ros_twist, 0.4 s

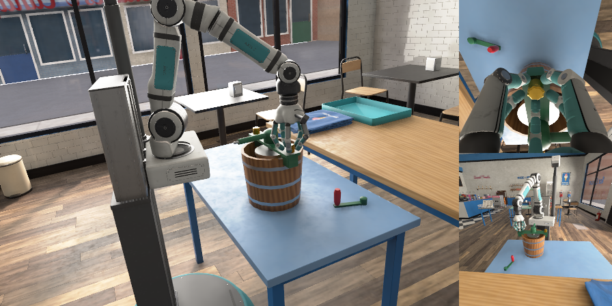R 452 -100 991, 0 0 -100, -67 74 0, 40, tips 0 -27 146, 26 -9 146, 16 22 146, -16 23 147, -26 -8 146. Base. Camera 38 -1109 1412, 18 91 -37, 97 -23 -10

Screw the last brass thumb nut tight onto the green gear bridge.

twist: {linear: {x: 0.000, y: -0.001, z: -0.005}, angular: {x: 0.00, y: 0.01, z: 0.73}}
gripper: {position: 0.030}
thumb: {thumb_x: 0.000, thumb_y: 0.008, thumb_z: 0.000}
index: {index_x: -0.010, index_y: 0.002, index_z: 0.000}
middle: {middle_x: -0.007, middle_y: -0.011, middle_z: 0.001}
ring: {ring_x: 0.009, ring_y: -0.015, ring_z: 0.002}
little: {little_x: 0.010, little_y: 0.002, little_z: 0.000}
cmd_vel: {linear: {x: 0.000, y: 0.000}, angular: {z: 0.000}}
